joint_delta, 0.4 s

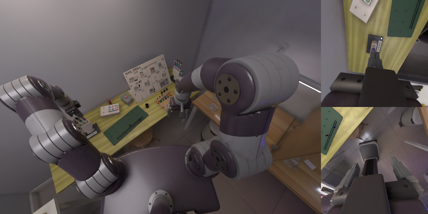R joints -9 -7 27 123 0 37 9, 315 -150 1115, 0 0 -100, 0 -100 0, 94. L joints 35 39 18 81 0 40 -94, 444 457 1017, 3 2 -100, -86 -51 -4, 1. Torso joints 816. Base. Camera 9 -10 1678, 54 -8 -84, -14 -99 0

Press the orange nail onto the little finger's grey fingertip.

R499501499498500502502500 L501507504498502491498499 B500500500
